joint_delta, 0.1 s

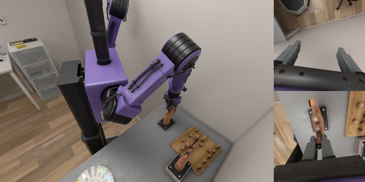R joints 141 5 28 118 131 41 18, 411 -102 182, -1 0 -100, 42 -91 0, 16. L joints 161 -17 -82 92 67 -128 -32, 250 500 597, 0 0 -100, 0 100 0, 94. Torso joints 787. Base. Camera 45 -566 816, 22 72 -66, 96 -28 1

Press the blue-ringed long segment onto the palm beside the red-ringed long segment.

R487492495497497484511484 B500500500
